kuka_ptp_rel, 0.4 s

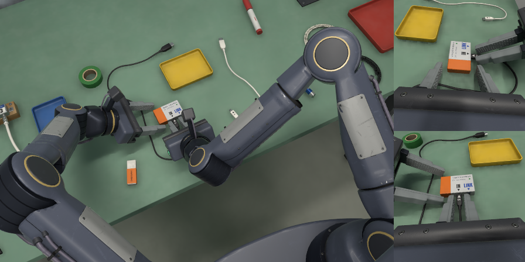R joints -7 70 40 110 45 -76 121, 512 72 22, 82 7 -57, 9 -100 0, 17. L joints 17 51 8 84 36 54 58, 553 119 22, 8 -81 -59, -100 -9 0, 63. Torso joints 447. Camera 56 160 899, 43 -13 -89, -36 -93 -4

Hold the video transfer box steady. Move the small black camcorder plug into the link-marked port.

R: PTP_REL {A1 0.23, A2 0.63, A3 -0.56, A4 -0.88, A5 -0.73, A6 0.66, A7 -0.08}
L: PTP_REL {A1 -0.39, A2 0.73, A3 0.17, A4 -0.01, A5 0.22, A6 -0.86, A7 -0.11}
